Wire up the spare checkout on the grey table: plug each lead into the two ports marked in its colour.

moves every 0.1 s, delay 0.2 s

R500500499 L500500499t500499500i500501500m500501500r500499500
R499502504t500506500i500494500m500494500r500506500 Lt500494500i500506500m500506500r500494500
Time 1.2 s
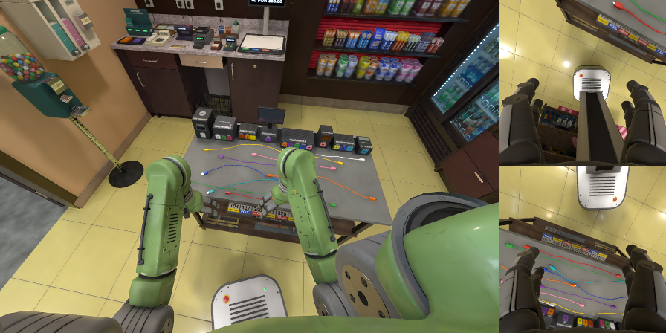C553 R528653315500600500402500479126t518426647i518574647m482574647r482426647e547616245 L453650306500600500598500521126t518574647i518426647m482426647r482574647e449615235 E488553

R497505511t500512500i500489500m500489500r500511500 Lt500488500i500512500m500512500r500488500
R495510523t500511500i500489500m500489500r500511500 Lt500489500i500512500m500512500r500488500
R493515536t500509499i500490499m500490499r500510499 Lt500491500i500511500m500511500r500489500
R498514544500502500500t500506500i500489500m500489500r500511500 Lt500494500i500511500m500511500r500489500
R507510547500504501500t500505500i500489500m500489500r500511500 Lt500495500i500511500m500511500r500489500
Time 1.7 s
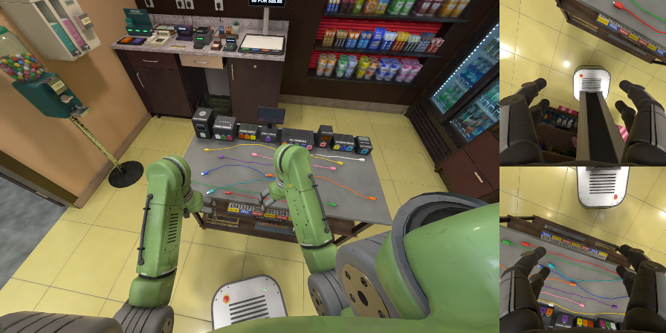C553 R526656322500600499402500479108t518438647i518562647m482562647r482438647e545617250 L453650306500600500598500521107t518562647i518439647m482439647r482561647e448615235 E488553

R519504545501505502500t500505500i500488500m500488500r500512500 Lt500495500i500511500m500511500r500489500
R529498542501506502500t500507500i500489500m500489500r500511500e501493534 Lt500493500i500511500m500511500r500489500e500501500
R535492537501507501500t500508500i500489500m500489500r500511500e505487532 Lt500492500i500511500m500511500r500489500e500502500
R539488534501508501500t500508500i500488500m500488500r500512500 Lt500491500i500512500m500512500r500488500
R541488531501509502500t500508500i500488500m500488500r500512500 Lt500491500i500512500m500512500r500488500
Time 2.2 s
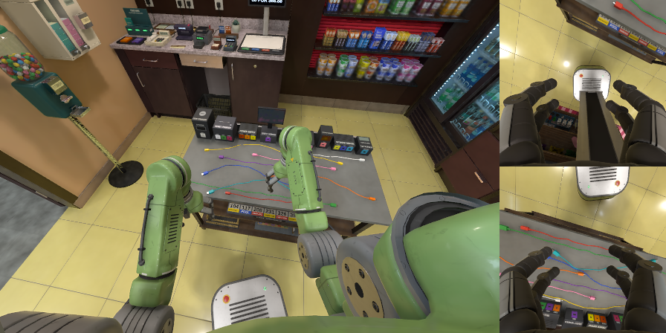C553 R534660345498600498401498486082t518448647i518546647m482546647r482454647e543620270 L453651306500600500598500521082t518552647i518455647m482455647r482545647e449616234 E488553

R542487531501510502500t500509500i500488500m500488500r500512500 Lt500491500i500512500m500512500r500488500
R542487531500510502500t500509500i500488500m500488500r500512500 Lt500492500i500512500m500512500r500488500
R541486531500511502500t500511500i500488500m500488500r500512500 Lt500490500i500513500m500513500r500487500
R541486530501513502500t500512500i500488500m500488500r500512500 L500499499t500488500i500511500m500511500r500489500
R539487528501515502500t500512500i500494500m500494500r500506500 Lt500488500i500506500m500506500r500494500
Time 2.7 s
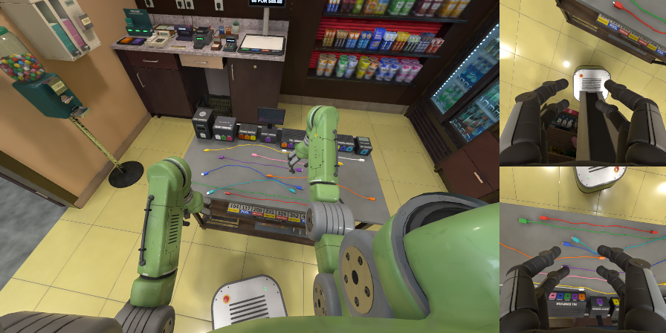C553 R555654362494600498400494503051t518461647i518528647m482528647r482472647e549613287 L453651306500600500598500521050t518539647i518472647m482472647r482528647e449616234 E488553

R537488526501516503500t500512500i500496500m500496500r500504500 Lt500487500i500504500m500504500r500496500
R533488524501517504500t500502499i500497499m500497499r500503499 Lt500496499i500508498m500508498r500492498
R527490520501515503500t500509497i500484494m500484494r500516494 Lt500486495i500522491m500522491r500478491
R519493514501511502500t500503500i500499500m500499500r500501500 Lt500496500i500499500m500499500r500501500
R510496507501506501500 Lt500491498i500507497m500507497r500493497
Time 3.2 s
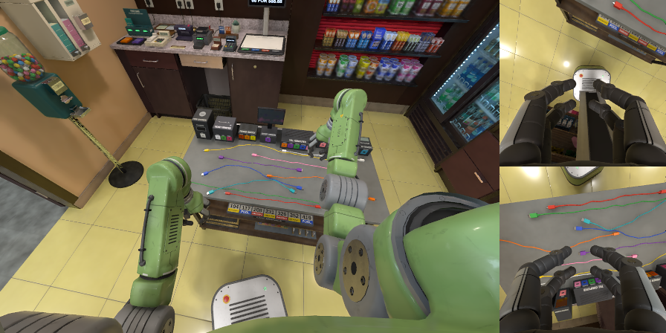C553 R573648376487599501405488530026t518476646i518518646m482518646r482482646e559607303 L453651306500600500598500521023t518523646i518484646m482484646r482516646e448616234 E488553

R503497502501503500500t500501502 Lt500503502i500488504m500489504r500511504
hold
Rt500502500
R499499498 Lt500501501
hold
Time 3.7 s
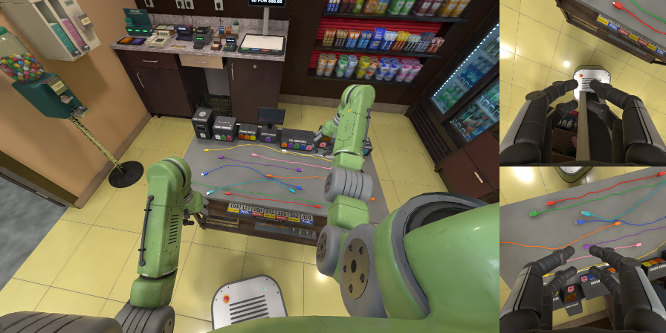C553 R577647379486599502408486537021t518481647i518518647m482518647r482482647e563605307 L453651306500600500598500521019t518518646i518484646m482484646r482516646e448616234 E488553

hold
R499499498 L499499498
hold
R499498497
hold
hold
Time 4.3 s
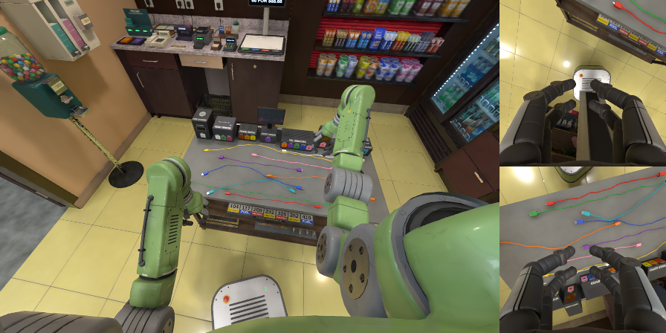C553 R577647379486599502408486537020t518482647i518518647m482518647r482482647e563605306 L453651306500600500598500521021t518518647i518482646m482482647r482518647e448616234 E488553

hold
L499500499500499500500
R499499499 L498500500500496500500
L496500500500492500500
L495499501500487500500
L493499502500483500500
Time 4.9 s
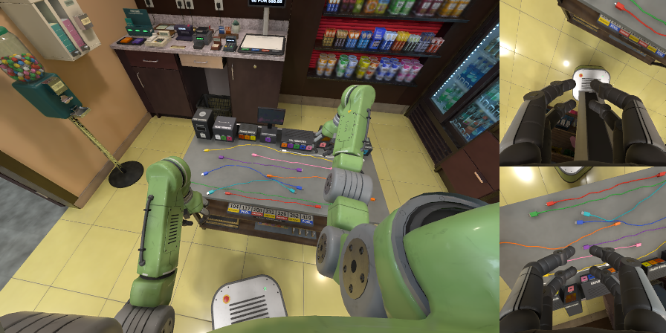C553 R577647379486599502408486537020t518482647i518518647m482518647r482482647e563605306 L453651306500600500597500525021t518518647i518482646m482482647r482518647e448616234 E488553

L492500503500479500500
L491500503500476500500
L489500504500472500500
L487499505500468500500
L486499505500464500500
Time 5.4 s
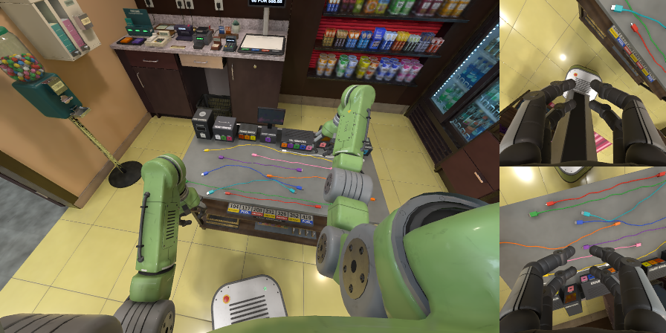C553 R577647379486599502408486537020t518482647i518518647m482518647r482482647e563605306 L449651308500600499582500557021t518518647i518482646m482482647r482518647e448616236 E488553

L485499505500461500500
L483499505500459500500
L482499505500457500500
L481499505500454501500
L480499505499452501500
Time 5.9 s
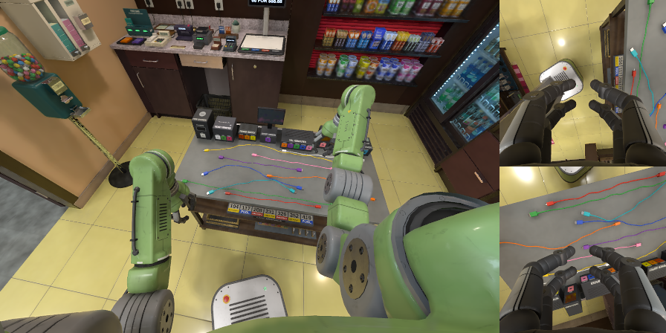C553 R577647379486599502408486537020t518482647i518518647m482518647r482482647e563605306 L441651311501600499527500596021t518518647i518482646m482482647r482518647e447616239 E488553

L479498505499451500500
L478498505500450500500
L477498504500449501500
L477498502499449501500
L477497502499449500500
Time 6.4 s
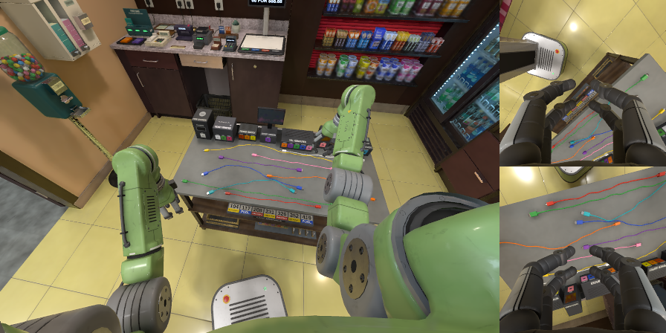C553 R577647379486599502408486537020t518482647i518518647m482518647r482482647e563605306 L431650315502600499444502582021t518518647i518482646m482482647r482518647e445615244 E488553

L477497502499450500500
L477497501499451501500
L477497500499452501500
L478497499499454500500
L479497499499456500500
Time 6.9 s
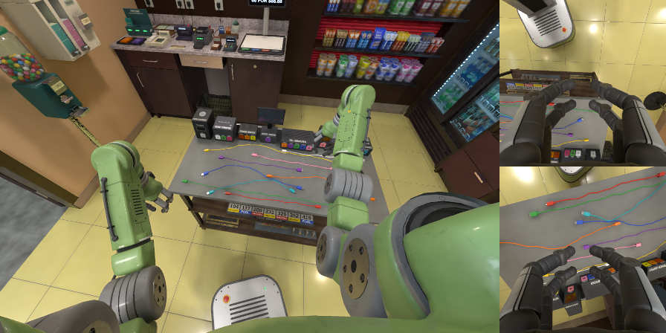C553 R577647379486599502408486537020t518482647i518518647m482518647r482482647e563605306 L419649316502600498400502507021t518518647i518482646m482482647r482518647e442613248 E488553

L480497498499458501500
L481497498499461501500
L483497498500465501500
L484498497500468500500
L486498497499471500500
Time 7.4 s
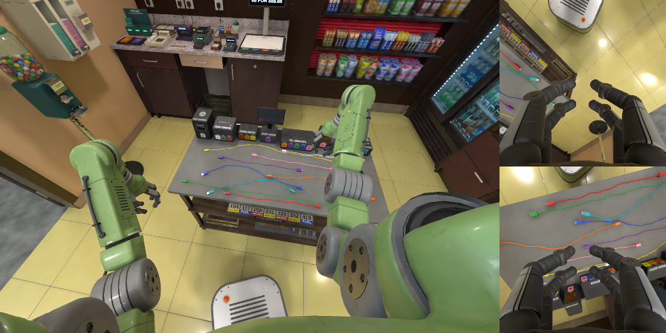C553 R577647379486599502408486537020t518482647i518518647m482518647r482482647e563605306 L409648316503600499423501436021t518518647i518482646m482482647r482518647e438612251 E488553

L488497497499475500500
L490497497499479500500
L491498498500483500500
L494499498500487501500
L496499498500492501500
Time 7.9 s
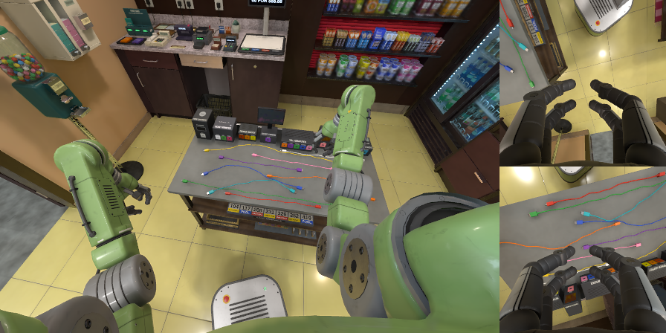C553 R577647379486599502408486537020t518482647i518518647m482518647r482482647e563605306 L402647315504600499459500409021t518518647i518482646m482482647r482518647e436610252 E488553

L498499498500496500500
hold
hold
hold
B504497496
B512492487
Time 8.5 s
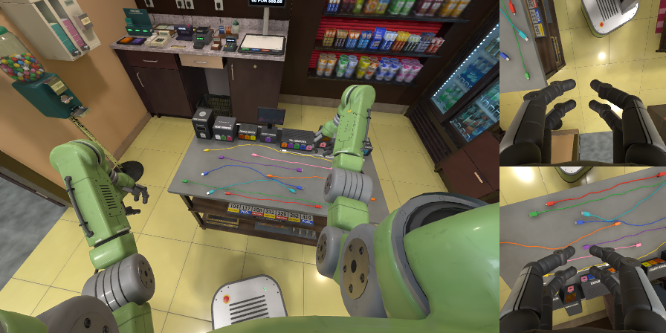C553 R577647379486599502408486537020t518482647i518518647m482518647r482482647e563605306 L401647315503600499469500405021t518518647i518482646m482482647r482518647e435610253 E488553

B523484477
B532478468
B539472460
B544468453
B548464449
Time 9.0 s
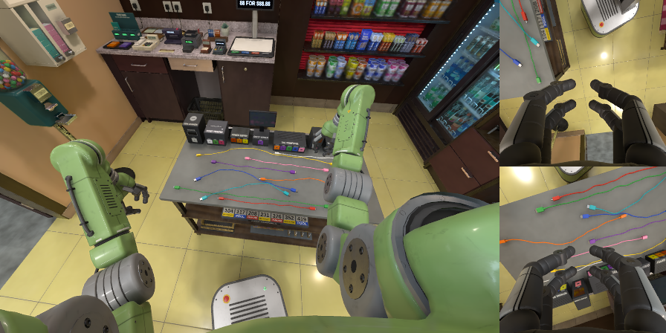C553 R578646380487599503408487537020t518482647i518518647m482518647r482482647e565605310 L402647317504600500469501405021t518518647i518482646m482482647r482518647e437611256 E488553

B550463447
B550463448
B548465449
B544467453
B539472459
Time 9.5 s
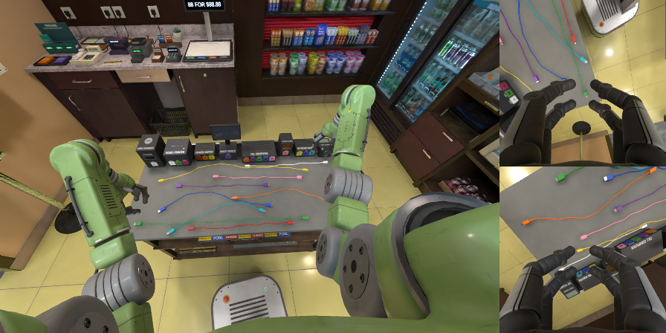C554 R577647378486599502408486537020t518482647i518518647m482518647r482482647e563605305 L401647315503600499469500405021t518518647i518482646m482482647r482518647e435610252 E488553

B532477467
B523484476
B513490486
hold
hold
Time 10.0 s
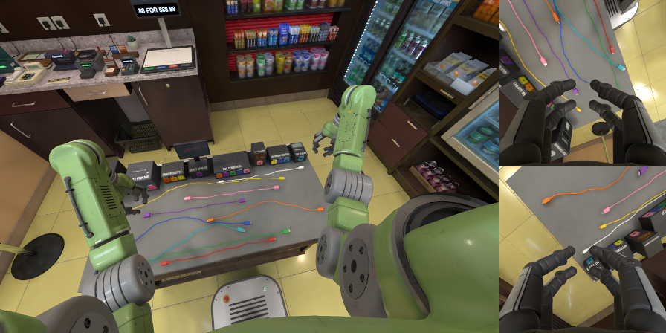C554 R577647377486599502408486537020t518482647i518518647m482518647r482482647e562605303 L401647314503600498469499405021t518518647i518482646m482482647r482518647e434610250 E488553

hold
hold
hold
hold
hold
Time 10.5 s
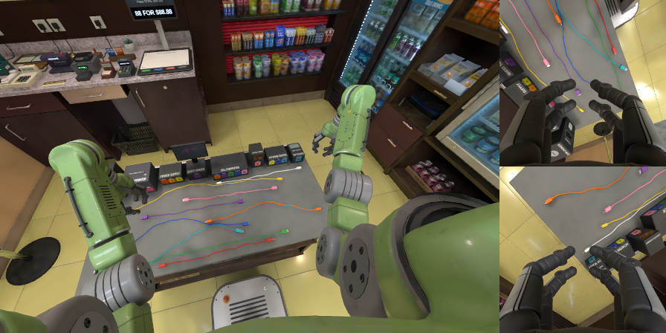C553 R577646379486599503408486537020t518482647i518518647m482518647r482482647e563605307 L401647315504600499469500405021t518518647i518482646m482482647r482518647e436610254 E488553

hold
hold
hold
hold
R499502499 L500502500
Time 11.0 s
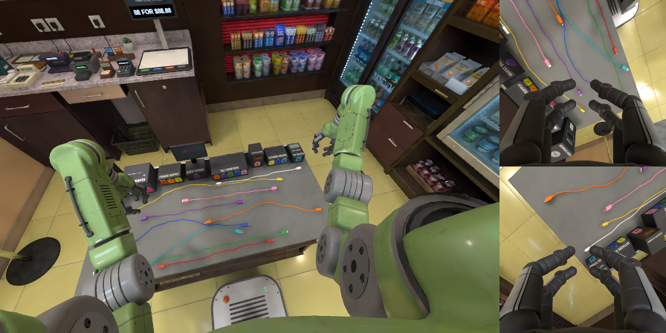C554 R577647378486599502408486537020t518482647i518518647m482518647r482482647e563605306 L401647315503600499469500405021t518518647i518482646m482482647r482518647e435610252 E488553

R500507500e500506502 L500507500e499507502
R500512500e500512501 L500512500e499513501
R500517499e500518501 L500517499e500518501
R499521498e500522501 L500521498e500522501
R499525498e500525501 L499526498e500526501
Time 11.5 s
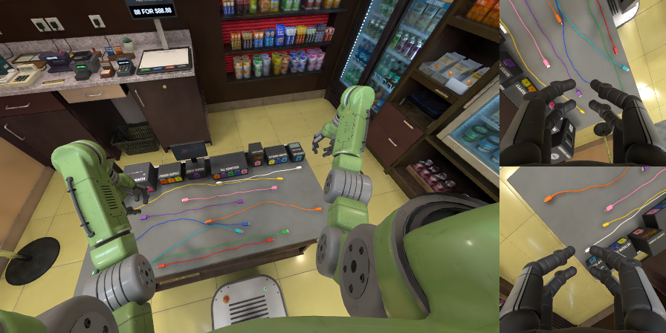C553 R577648379486599502408486537020t518482647i518518647m482518647r482482647e563606306 L401648315503600499469500405021t518518647i518482646m482482647r482518647e435611253 E488553

R499525499e500525501 L499526498e499526501
R500524499e500524501 L500524499e499525501
R500522499e500523501 L500522499e500523501
R500521498e500522501 L500522499e499522501
R500521498e500522501 L500522499e499522501
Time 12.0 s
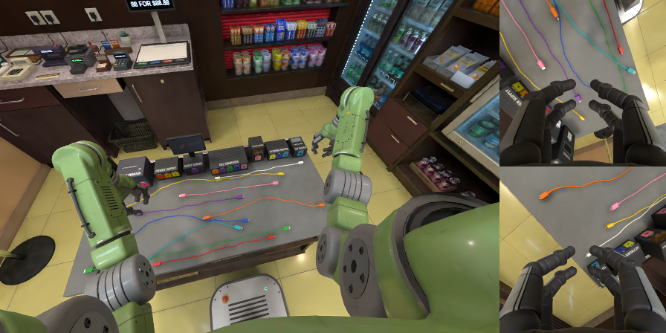C553 R577648379486599502408486537020t518482647i518518647m482518647r482482647e563606306 L401648315503600499469500405021t518518647i518482646m482482647r482518647e435612253 E488553

R500521499e500522501 L500522499e499523501
R500521499e500523502 L499522499e499523501
R499521499e500523501 L499522499e499523501
R499523499e500523501 L500523499e500523501
R499522499e500522501 L500522498e500523501
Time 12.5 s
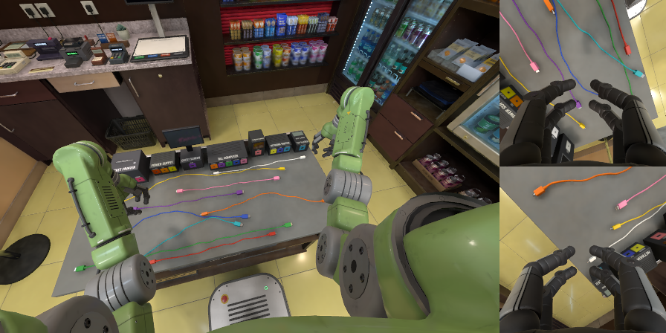C553 R577648379486599502408486537020t518482647i518518647m482518647r482482647e563606306 L401648315503600499469500405021t518518647i518482646m482482647r482518647e435612253 E488553

R500522498e500522501 L500522498e500523501
R500521498e500522501 L500521499e499522501
R500520498e500522501 L500521499e499521501
R500520499e500521501 L499520499e499521501
R500520499e500521501 L499521499e499522501
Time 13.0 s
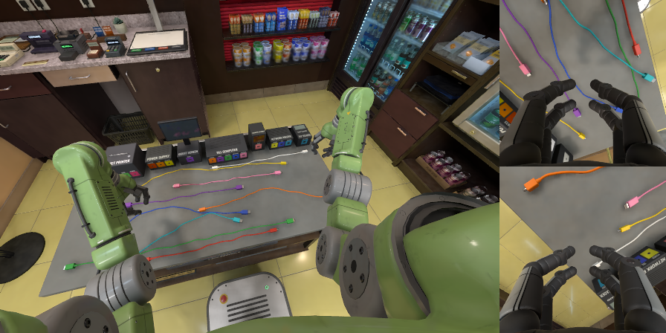C553 R577649379486599502408486537020t518482647i518518647m482518647r482482647e563606306 L401649315503600499469500405021t518518647i518482646m482482647r482518647e435612253 E488553

R500517499e500519502 L500518499e499519501
R500512499e501515502 L500513499e500515501
R499506499e501509502 L500506499e500508501
Re500503501
hold
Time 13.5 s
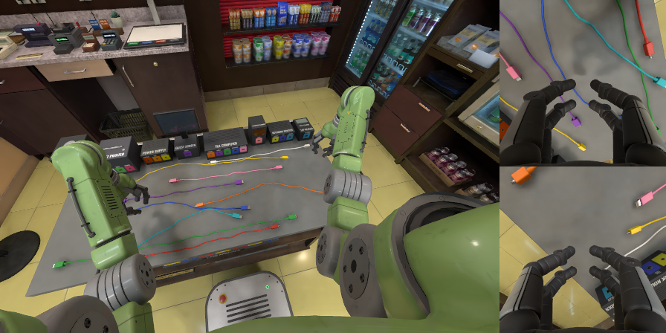C553 R577648379486599502408486537020t518482647i518518647m482518647r482482647e563606306 L401648315503600499469500405021t518518647i518482646m482482647r482518647e435611253 E488553

Re501500501 Le500502501
hold
hold
E508503
E526510
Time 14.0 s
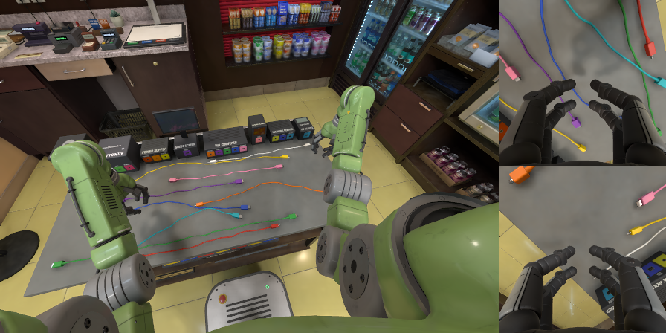C553 R577648379486599502408486537020t518482647i518518647m482518647r482482647e563606306 L401648315503600499469500405021t518518647i518482646m482482647r482518647e435611253 E488553

E546518
E552520
E539515
hold
hold
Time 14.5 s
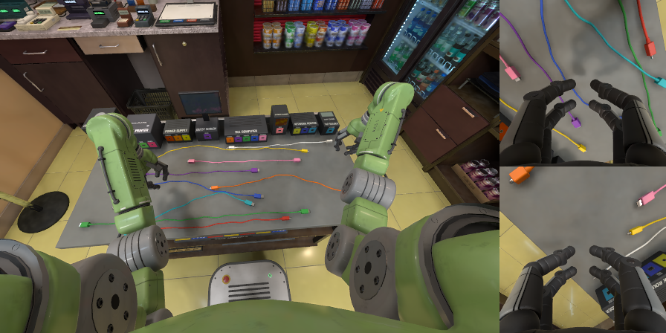C557 R601646365487599505416486552020t518482647i518518647m482518647r482482647e575605296 L417646331503600498454500411021t518518647i518482646m482482647r482518647e440610264 E497557

hold
hold
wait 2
R499501508
R498503519
R496508533500499500500
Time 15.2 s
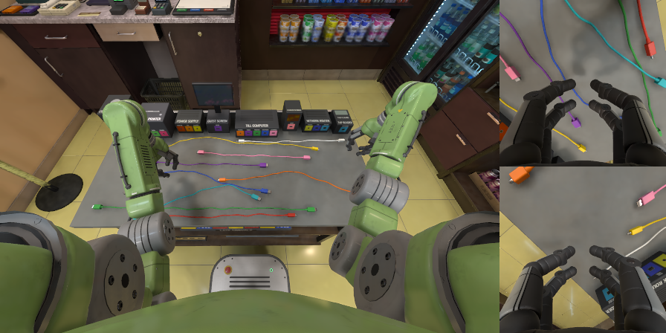C558 R607646360487599505418486556020t518482647i518518647m482518647r482482647e578605292 L422646335503600498450500414021t518518647i518482646m482482647r482518647e442610267 E500558

R495512540
R496511534
R497507522
R498504511502500499500
R499501504
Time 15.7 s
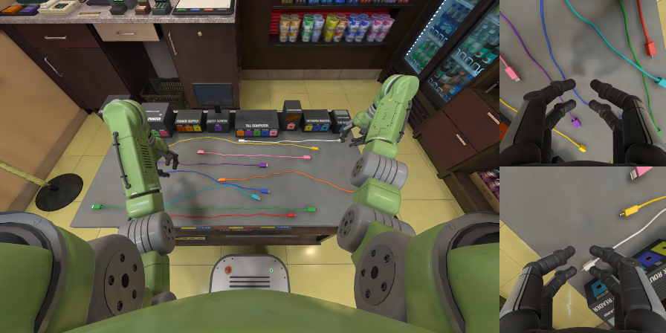C558 R606651375487599504418487555020t518482647i518518647m482518647r482482647e580600304 L422646335503600498450500414021t518518647i518482646m482482647r482518647e442610267 E500558

R499500501
hold
hold
hold
hold
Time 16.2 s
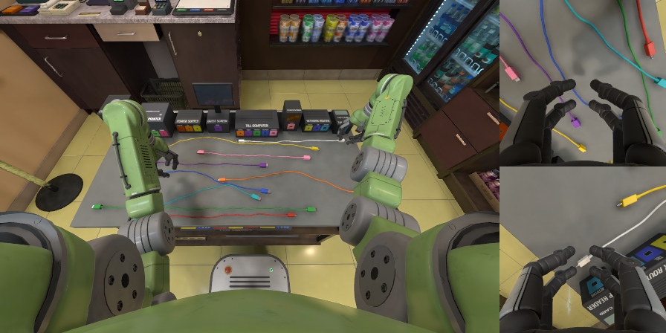C558 R605652379487599505418487555020t518482647i518518647m482518647r482482647e580600306 L422646335503600498450500414021t518518647i518482646m482482647r482518647e442610267 E500558

hold
hold
R504504503
R508510506500499500500
R509516507
R507518505 L500500499
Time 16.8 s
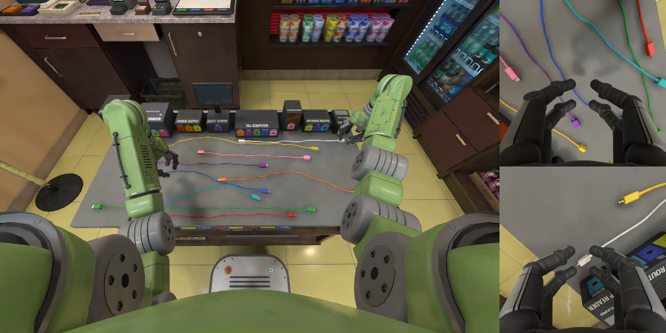C558 R607653380487599505418486555020t518482647i518518647m482518647r482482647e580599307 L422646335503600498450500414021t518518647i518482646m482482647r482518647e442610267 E500558

R504515503
R501509500
hold
hold
R499499499
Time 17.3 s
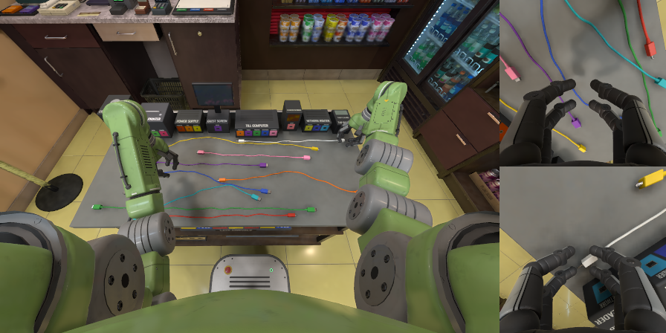C558 R609661382487599505417486554020t518482647i518518647m482518647r482482647e583597310 L422646335503600498450500414021t518518647i518482646m482482647r482518647e442610267 E500558

hold
hold
R499500498
R499501498
hold
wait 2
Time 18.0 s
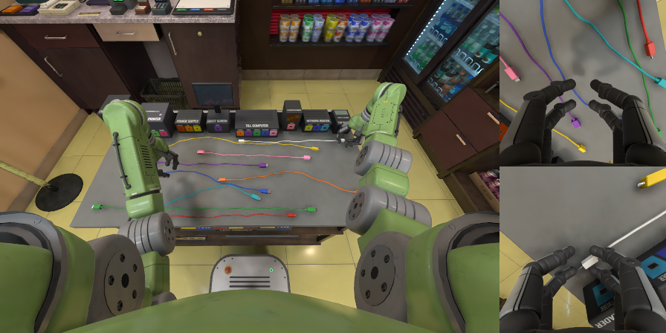C558 R609662382487599505417486555020t518482647i518518647m482518647r482482647e582597309 L422646335503600498450500414021t518518647i518482646m482482647r482518647e442610267 E500558

R499500499
hold
R500500499
hold
Rr500499500
hold
R499499498500501500500
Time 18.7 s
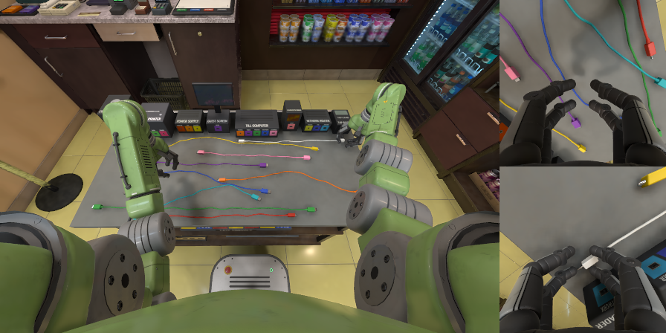C558 R609662382487599505417486555020t518482647i518518647m482518647r482482646e583597310 L422646335503600498450500414021t518518647i518482646m482482647r482518647e442610267 E500558

R498499497499505501500
R497499497498510502500
R496498496497514503500r500498501
R495498496496516503500
R495498496496517503500
R495499496497518504500
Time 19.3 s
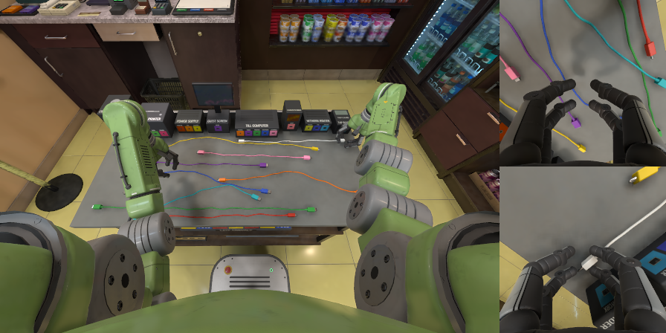C558 R608662382486599505425486565020t518482647i518518647m482518647r482482646e583597310 L422646335503600498450500414021t518518647i518482646m482482647r482518647e442610267 E500558

R496499496498518504500
R496499497498518503500
R495499498499518502500
R494500499500518501500
R495500500500518500500r500498500
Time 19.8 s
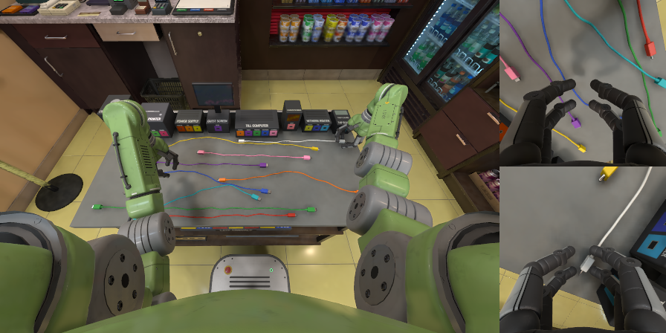C558 R606661381481598505450486586020t518482647i518518647m482518647r482482647e583599309 L422646335503600498450500414021t518518647i518482646m482482647r482518647e442610267 E500558

R495500500500518500500
R495500500500518501500
R495499501500518501500
R496500500497516500500r500498501
R497500499495513499500
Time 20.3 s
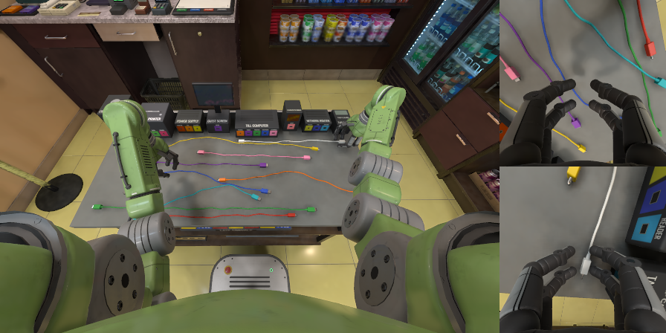C558 R604661381483598510481486597020t518482647i518518647m482518647r482482646e581605306 L422646335503600498450500414021t518518647i518482646m482482647r482518647e442610267 E500558

R496501497492507499500
R496501495491502500500
R497502496493500500500
R498502499r500497502
R498502499499500500500
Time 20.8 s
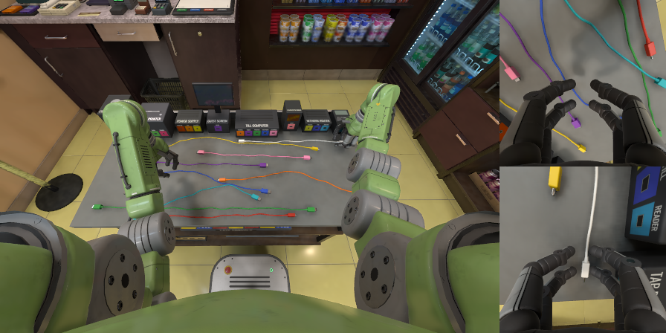C558 R603662381485599503499497600020t518482647i518518647m482518647r482482646e580602309 L422646335503600498450500414021t518518647i518482646m482482647r482518647e442610267 E500558

Rr500497501
R499502499500500501500m500501500r500497501
hold
hold
R497502499500505495500t500503500i500497500m500498501r500501501
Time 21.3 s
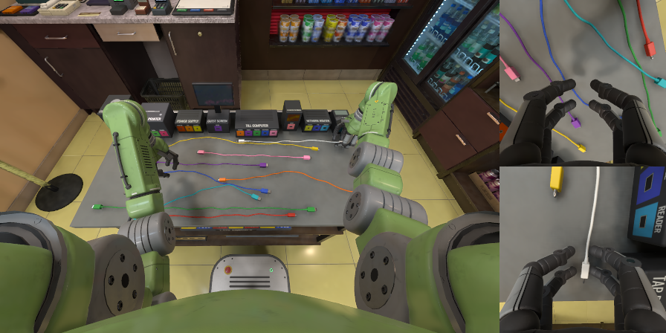C558 R602662381486599500499500600020t518482647i518518647m482518646r482482646e580600311 L422646335503600498450500414021t518518647i518482646m482482647r482518647e442610267 E500558

R495502500500509489500t500505500i500495500m500496500r500504500
R495501500500509488500t500505500i500495500r500505500
R496500499500507492500t500505500i500495500m500495500r500505500
R498499499500504496500t500505500i500495500m500495500r500505500
R499499499500501498500t500505500i500495500m500495500r500505500
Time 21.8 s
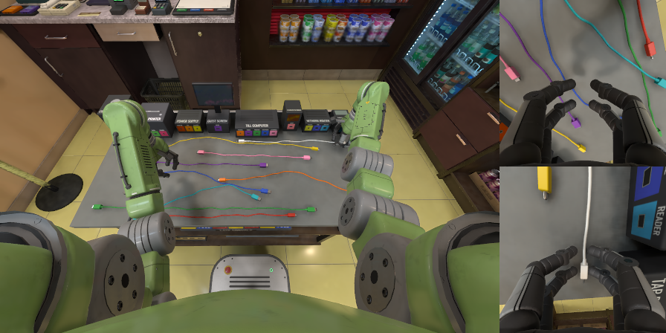C558 R602662381497600500509500600012t518486647i518514647m482515646r482484647e575604309 L422646335503600498450500414021t518518647i518482646m482482647r482518647e442610267 E500558

R500499499t500505500i500495500m500499500r500501500
Rt500505500i500495500
Rt500505500i500494500
Rt500506499i500493499m500500499
Rt500507499i500492499
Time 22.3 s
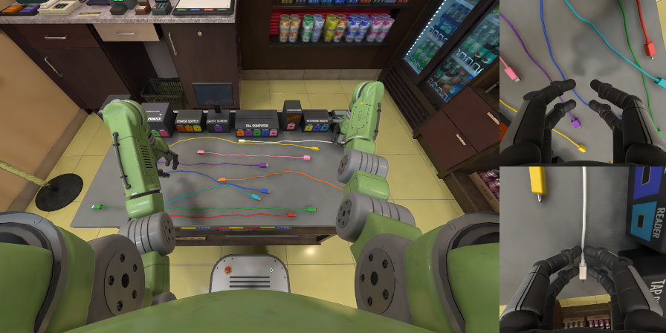C558 R601662381501600500512500599000t518492647i518509647m482513647r482487647e574605309 L422646335503600498450500414021t518518647i518482646m482482647r482518647e442610267 E500558

Rt500514493i500480490m500481492r500518492
Rt500526484i500465477m500465481r500534480
Rt500535475i500454462m500456469r500544468
Rt500534476i500456464r500543469
Rt500531478i500458466
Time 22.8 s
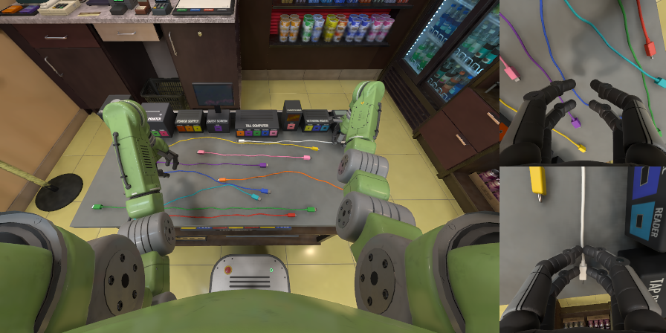C558 R601662382501600500512500599000t518494648i518507648m482511646r482489646e574605309 L422646335503600498450500414021t518518647i518482646m482482647r482518647e442610267 E500558

Rm500458470
hold
hold
R498495498
R496490497500498500500
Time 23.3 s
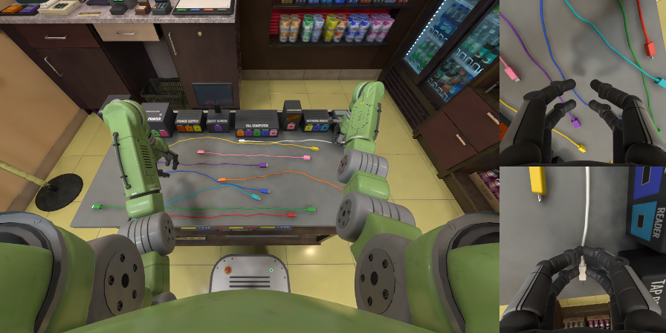C558 R601662381501600500512500599000t518496647i518505647m482510646r482489646e574605309 L422646335503600498450500414021t518518647i518482646m482482647r482518647e442610267 E500558

R488484493500494501500
R480480488500489501500
R472481483500485501500
R468483481500482501500
R467486480499481501500
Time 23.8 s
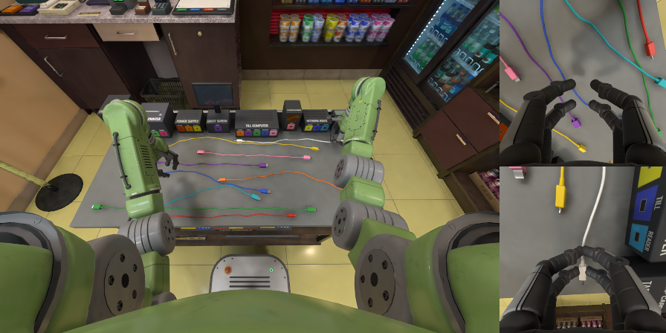C558 R595656378500600501501499600000t518496647i518505647m482510646r482489646e571607306 L422646335503600498450500414021t518518647i518482646m482482647r482518647e442610267 E500558

R468487482499482501500
R474490485499485501500
R482493489499490501500
R491496494499494501500
hold
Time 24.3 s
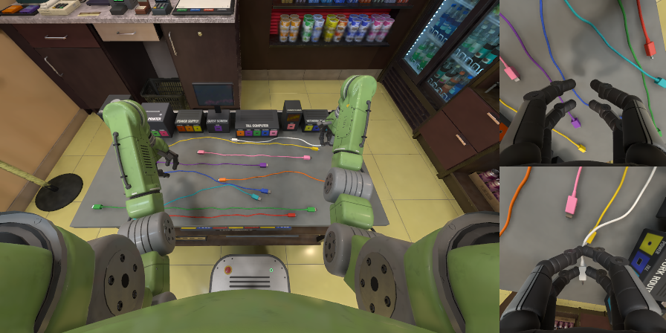C558 R581650370499600501472499596000t518496647i518505647m482510646r482489646e564611299 L422646335503600498450500414021t518518647i518482646m482482647r482518647e442610267 E500558

hold
hold
hold
hold
hold
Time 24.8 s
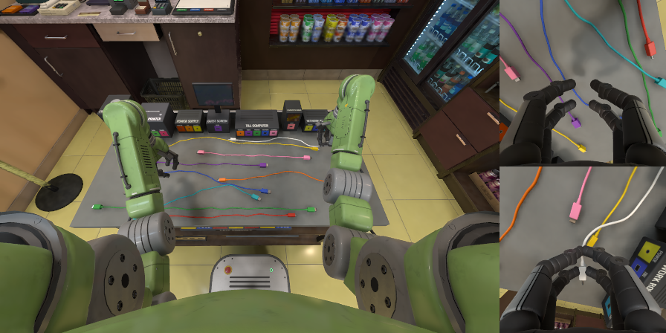C558 R579649369498600500468500595000t518496647i518505647m482510646r482489646e562610298 L422646335503600498450500414021t518518647i518482646m482482647r482518647e442610267 E500558

R501499499
hold
hold
hold
hold
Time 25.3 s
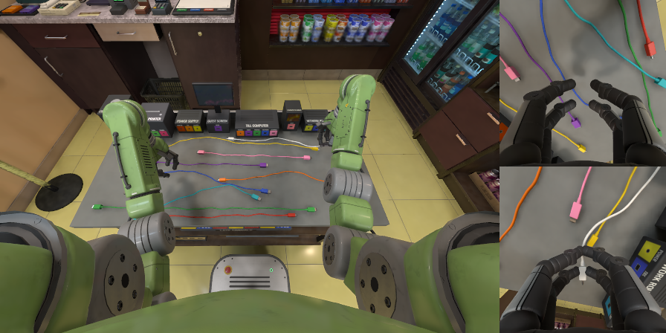C558 R579649369498600500468500595000t518496647i518505647m482510646r482489646e563610298 L422646335503600498450500414021t518518647i518482646m482482647r482518647e442610267 E500558

hold
B500502500
B500509500
B500518500
B500527500
